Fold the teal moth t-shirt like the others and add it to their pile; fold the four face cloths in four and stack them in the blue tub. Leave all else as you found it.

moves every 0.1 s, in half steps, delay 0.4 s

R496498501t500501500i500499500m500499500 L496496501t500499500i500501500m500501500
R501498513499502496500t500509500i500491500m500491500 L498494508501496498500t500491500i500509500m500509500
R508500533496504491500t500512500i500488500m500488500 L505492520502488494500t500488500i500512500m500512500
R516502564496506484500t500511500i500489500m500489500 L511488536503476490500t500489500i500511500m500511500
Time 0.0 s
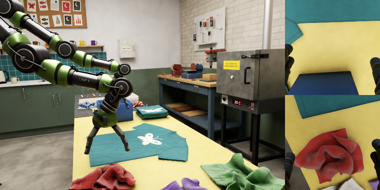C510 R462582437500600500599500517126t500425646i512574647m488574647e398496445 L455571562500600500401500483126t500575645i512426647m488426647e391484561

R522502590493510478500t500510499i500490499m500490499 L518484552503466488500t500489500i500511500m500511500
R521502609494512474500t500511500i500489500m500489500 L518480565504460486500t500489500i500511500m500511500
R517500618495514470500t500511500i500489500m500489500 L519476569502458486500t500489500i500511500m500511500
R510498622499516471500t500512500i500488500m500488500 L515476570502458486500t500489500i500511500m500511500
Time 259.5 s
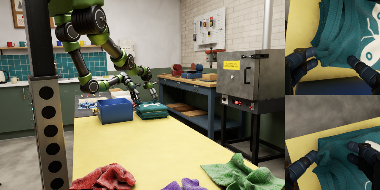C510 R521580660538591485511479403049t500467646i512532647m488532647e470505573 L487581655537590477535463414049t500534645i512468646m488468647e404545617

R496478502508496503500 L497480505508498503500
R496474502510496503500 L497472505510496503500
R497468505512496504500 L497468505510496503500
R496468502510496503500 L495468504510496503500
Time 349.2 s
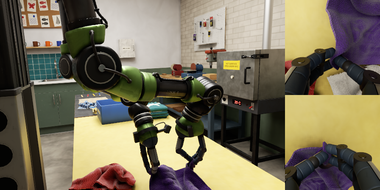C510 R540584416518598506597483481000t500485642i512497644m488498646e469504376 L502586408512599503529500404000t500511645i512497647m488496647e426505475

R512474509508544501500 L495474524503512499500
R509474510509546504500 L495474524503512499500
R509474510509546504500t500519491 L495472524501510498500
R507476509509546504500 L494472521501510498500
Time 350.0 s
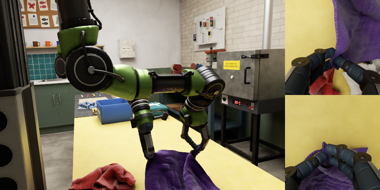C510 R544576419521598506575488435000t500485642i512496644m488498646e466505374 L501578416513599504516502401000t500511645i512497647m488496647e421505479

R506476511509546506500 L496474522503510499500
R506474511509546506500 L496472520503510499500
R506474511507546503500 L496470520503510499500
R506472511509546504500 L496468520503510499500
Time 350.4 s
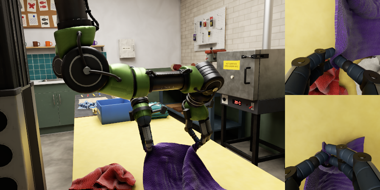C510 R546571421520598505552494415000t500485642i512496644m488498646e463505373 L500572420515599504510503401000t500511645i512497647m488497647e417505481

R506468511509546504500m500482489 L496466522503510499500
R507460514507540503500 L497458525503510497500
R506448517506532500500 L497446529503510497500
R505436521505524498500 L498434532504510495500
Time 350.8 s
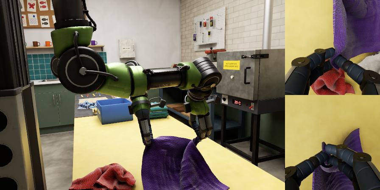C510 R547568423518598505530499405000t500485642i512496644m488498646e462505372 L500568423515599505505504400000t500511645i512497647m488497647e416505481

R502426522506516496500 L498426532504508495500
R502420522504512495500 L498420532504508495500
R502418522504510495500 L498418532504506495500
R504418523504510495500 L498418532504506495500
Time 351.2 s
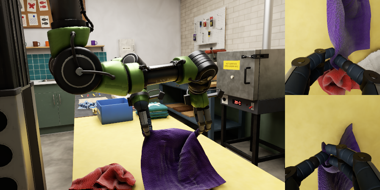C510 R548561425517598505506504400000t500485642i512496644m488498646e460505372 L500561428517598505499505400000t500511645i512497647m488497647e414505482

R502418522504512495500 L499418530504506495500
R502422522504510495500 L499422530504508495500
R501428520504510495500 L500428526504506495500
R502438518504508495500 L497440523503506497500
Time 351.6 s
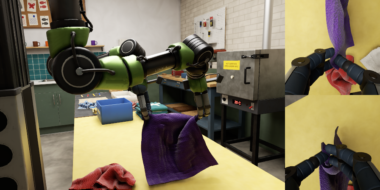C510 R549547429520598506497507400000t500485642i512496643m488498646e460505372 L500547434521598506494508400000t500511645i512497647m488497647e411504482

R499452513 L498454516
R499468508501504498500 L498470510
L498484506501502498500
hold
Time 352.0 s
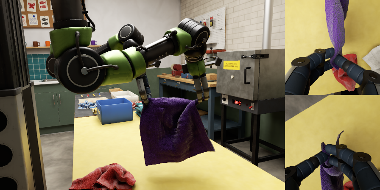C510 R550535433523597507492509401000t500485642i512496643m488498646e461505373 L500535438523597507491509401000t500511645i512497647m488497647e412504481

hold
R498498499
hold
hold
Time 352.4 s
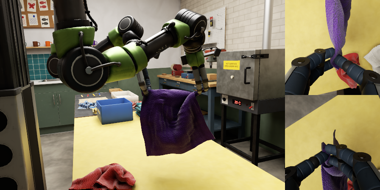C510 R550529435525597508489510401000t500485642i512496643m488498646e463505374 L501529441524597508489510401000t500511645i512497647m488497647e413504480

hold
L499498497
hold
hold
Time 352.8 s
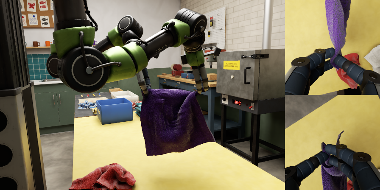C510 R550529434525597507489510401000t500485642i512496643m488498646e463505374 L500529441525597508489511401000t500511645i512497647m488497647e413504480

L496500499
hold
hold
hold
